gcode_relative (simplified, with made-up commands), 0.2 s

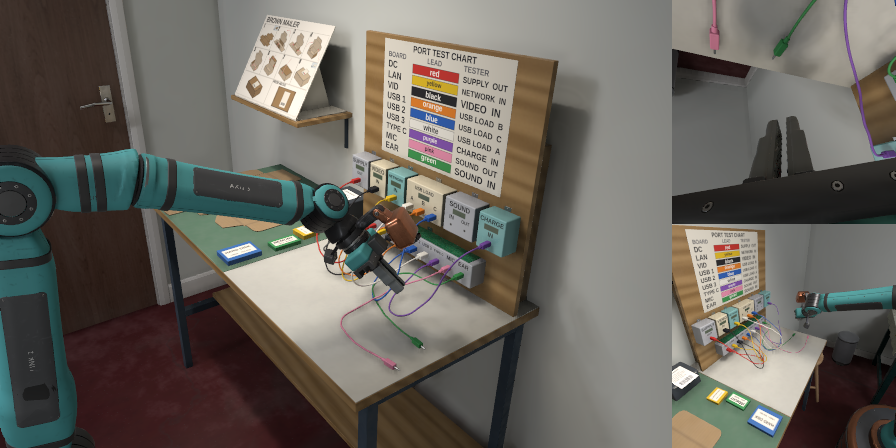R 715 -276 154, 40 -59 -70, 83 55 0, 7. Base. Camera -30 -951 781, 58 68 -44, 76 -65 -1

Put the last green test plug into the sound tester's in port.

G91 G1 X-1.3 Y3.4 Z-25.1 A-0.5 B-0.3 C-7.8 S8.7
